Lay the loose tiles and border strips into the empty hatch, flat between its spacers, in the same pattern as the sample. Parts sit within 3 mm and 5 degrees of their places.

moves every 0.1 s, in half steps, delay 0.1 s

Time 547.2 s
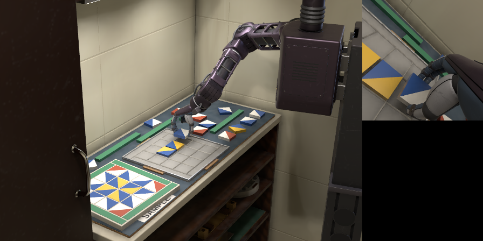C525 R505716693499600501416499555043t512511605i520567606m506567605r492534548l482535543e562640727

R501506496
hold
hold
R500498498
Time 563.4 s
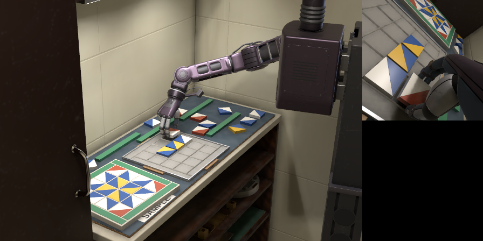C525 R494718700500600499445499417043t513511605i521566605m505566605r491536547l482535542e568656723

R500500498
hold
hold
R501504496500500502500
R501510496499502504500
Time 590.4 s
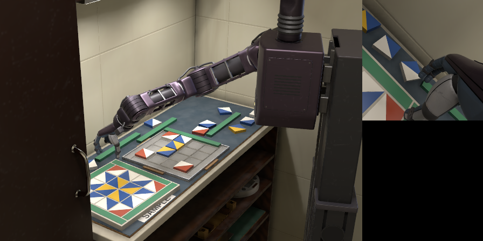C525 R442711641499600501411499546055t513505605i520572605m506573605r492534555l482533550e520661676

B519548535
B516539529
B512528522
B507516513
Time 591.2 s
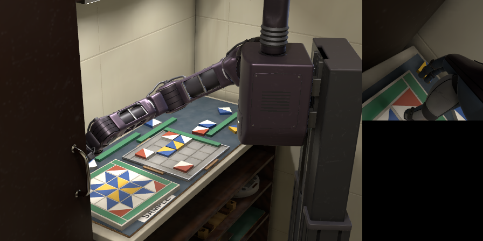C525 R425710605499600501407499536055t513505605i520572605m506573605r492534555l482533550e496661644

hold
hold
hold
hold
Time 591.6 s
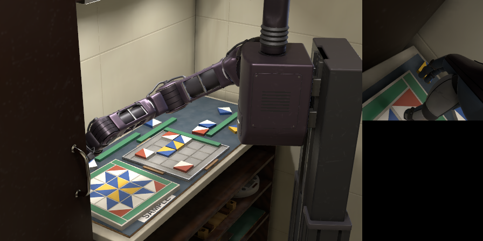C525 R425711604499600501407499536055t513505605i520572605m506573605r492534555l482533550e496661644

R495504519500502500500
R487508545
R476508579500506500500
R470506605500508500500
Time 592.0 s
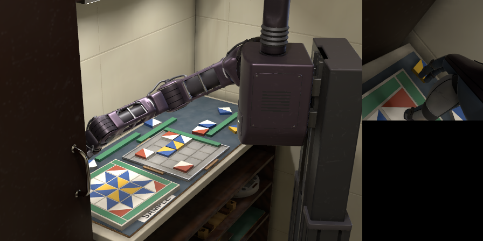C525 R423712611499600501407499537055t513505605i520572605m506573605r492534555l482533550e497660646

R470506607
R475506589500506502500
R481510562
R488514541e499494506
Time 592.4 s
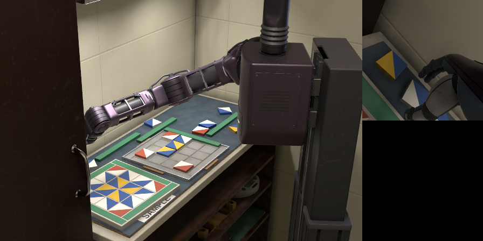C525 R418713631499600500409499541055t513505605i520572605m506573605r492534555l482533550e499658652

R495520521e498498500
R499520510502502500500
R502516500
hold
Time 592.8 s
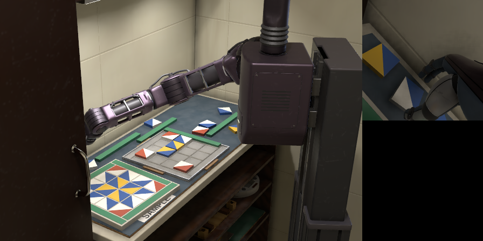C525 R416718635499600501409499542055t513505605i520572605m506573605r492534555l482533550e499658652

hold
hold
R500506498
R499514496
R499520496500498500500
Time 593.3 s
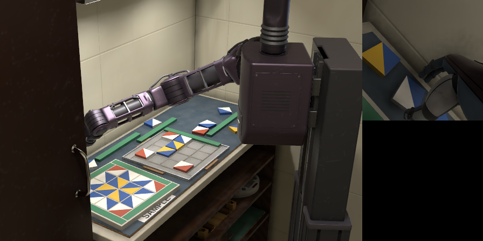C525 R416718635499600501409499542055t513505605i520572605m506573605r492534555l482533550e499658651

R501520496
R502514498
R502508498t500504500i500495500m500495500
Rt500509500
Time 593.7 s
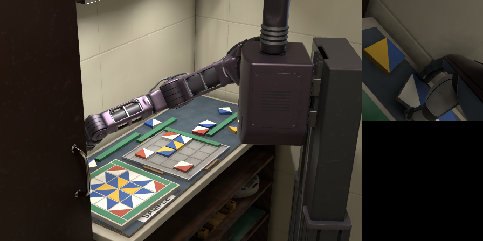C525 R416722635499600501409499541055t513505605i520572605m506573605r492534555l482533550e499660649

Ri500495500m500495500
Rt500503500i500495500m500495500
Rt500504499i499496500m500496499
Rt501512498i499492499m500493498r500500497l501500498
R500494498t502521496i499491498m500491497
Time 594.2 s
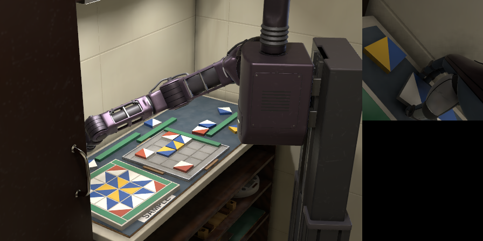C525 R416723635499600501409499541045t512509605i520567605m506567606r492534555l482533550e499660649

R502480498i499491499
R506466499t501523496i499488499m499489498r500500498l501500498
R523460507500502502500t501522496r500500498
R548464515501504504500i499487498r500500498l500500498
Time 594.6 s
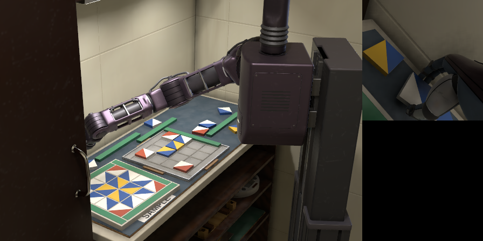C525 R416720635499600501409499541043t513511604i520567605m506567605r492534552l483533548e499659651

R582468530501506504500i499488498r500500498l500500498
R607472540503508507500e578486590
R623482544503508507500t501521496i499489498r500500498l500501498
R627492545503508507500
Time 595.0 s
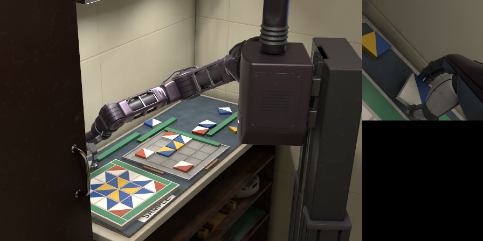C525 R430713640495600502411495545043t512511604i520566606m505566605r492534550l482533545e510658665

R627498545503508505500
R627500545503508505500t501520497m500491498r500501499l500501499
R625502545503508505500
R625502545503508505500
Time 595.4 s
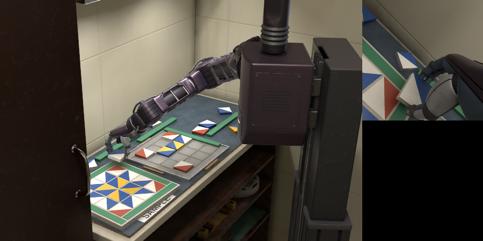C525 R455712649491599505414489549043t512511604i520566605m505566605r492534549l482534544e530653679

R611504541503508505500
R594508534503506505500t502521496i499490498r500501499l500501499
R566512522502504502500
R542514514502504500500
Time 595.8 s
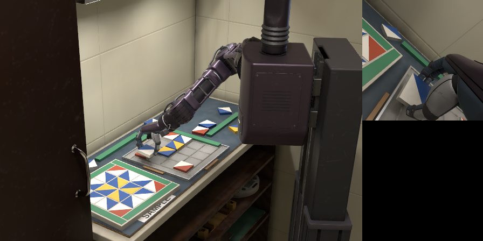C525 R478713658487599508417485553043t512510605i520566605m505566605r492535548l482535543e545644686

R523518507
R512520502
R506514499
hold
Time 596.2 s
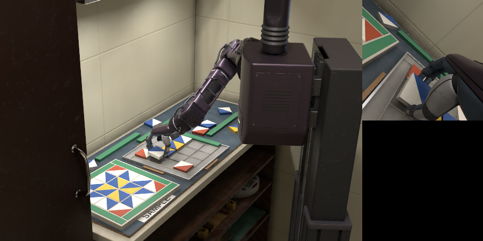C525 R484716660487599509418484555043t512511604i520566605m505566605r492535547l482535542e548643687

hold
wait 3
R496498499
hold
hold
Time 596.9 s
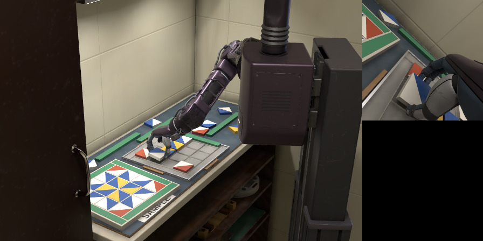C525 R484717660487599509418484555043t512511604i520566605m505566605r492535547l482535542e548643687

hold
R498508500e494500499
R498514500
R498516500
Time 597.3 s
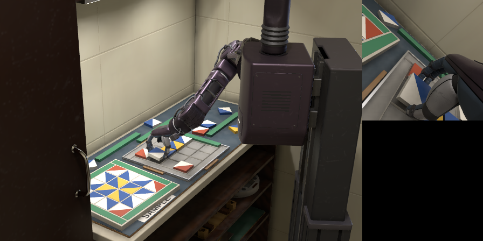C525 R484717660487599509418484555043t512511604i520566605m505566605r492535547l482535542e547643687

R500512500
R502506498
R503502496t501516498i500492499m500493498
Rt500506500i500497500m500497500
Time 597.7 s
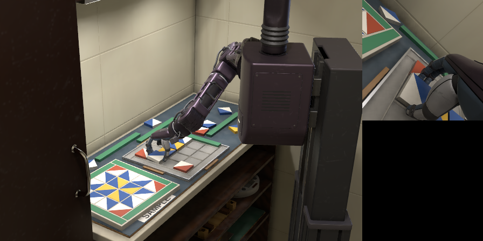C525 R484720660487599509418484555043t512511604i520566605m505566605r492535547l482535542e547644687

Rt500499500i500501500m500501500
Rt500497500i500503500m500503500
Rt500496500i500505500m500505500
hold
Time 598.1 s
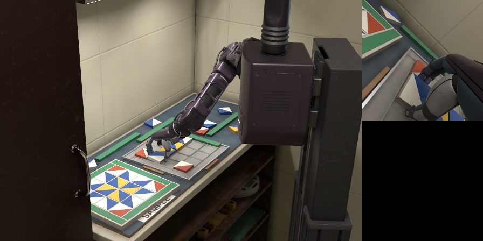C525 R484720660487599509418484555047t512508605i520568605m505568605r492535547l482535542e547644686

hold
Rm500504500
R498498500t500498500i500502500m500506500r500500501l500499501
R498484500t500499500m500506500r500498503l500498504
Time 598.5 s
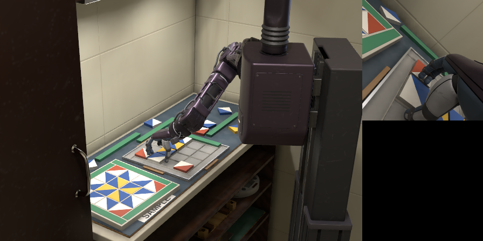C525 R484720660487599509418484555053t512505605i520571605m505571605r492535547l482535542e547644686

R496468497m500502500r500499505l500499503
R479460495500506498500t500501500m500499500r500499503l501499505
R459464490499514496500r500500502
R451478489499516496500r500500502l501499503
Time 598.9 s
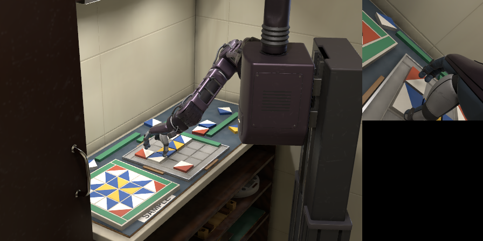C525 R481714660488599509419485557056t512505605i520573605m505574605r492534551l482534547e547642687

R453490491498514498500l500499502
R457498492498514498500r500500502l500500501
R459500490498514498500r500500502l500500501
R457500488498512498500e456510485
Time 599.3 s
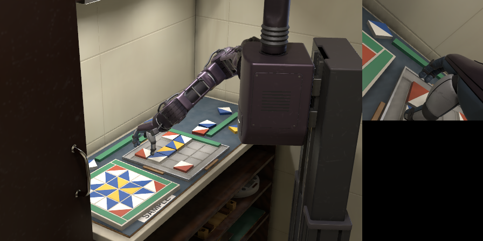C525 R472712658491599508425488565055t512505605i520573605m505573605r492534554l482533549e540648684

R457500488498512498500e431476490
R449498490498516498500r500500501e409452487
R439496491496520497500e403452475
R431496490496522497500e410466466
